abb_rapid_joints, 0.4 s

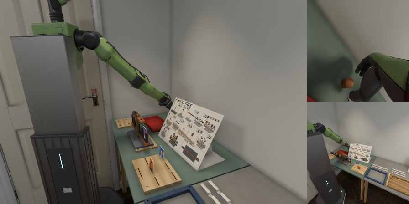R joints 5 43 36 -46 57, 252 -693 55, -38 -13 -91, 33 -94 0, 49, tips 15 15 124, 24 79 125, 6 78 125, -10 41 66. Torso joints 886. Base. Camera -922 -493 558, 96 -1 -28, -2 -100 -3
MoveAbsJ [5.4,43.3,35.6,-45.8,56.6], vmax, fine, tool0;
g_MoveTo 48.9;
Set_thumb [14.8,14.9,124.4];
Set_index [23.6,79.1,125.2];
Set_middle [5.9,78.4,125.0];
Set_ring [-10.0,40.6,66.2];
Set_torso [886.2];
Set_base [0.0,0.0,0.0];

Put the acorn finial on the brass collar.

MoveAbsJ [5.1,43.4,36.3,-46.6,56.6], vmax, fine, tool0;
g_MoveTo 48.7;
Set_thumb [14.5,15.1,124.5];
Set_index [23.6,78.9,125.7];
Set_middle [5.8,78.6,125.0];
Set_ring [-10.0,40.6,65.6];
Set_torso [881.9];
